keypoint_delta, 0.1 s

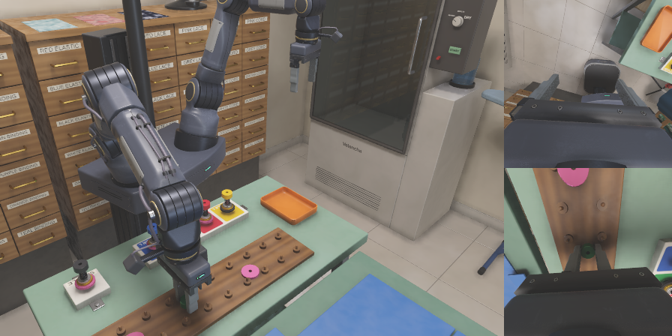R -118 598 516, 0 100 0, -67 0 74, 26. L 160 364 1141, 0 100 0, -54 0 -84, 110. Base. Camera 624, 1 50 86, 100 -1 0

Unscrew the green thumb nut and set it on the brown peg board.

R500501500509500490490500511 L500500500500500500500500500 B500500500
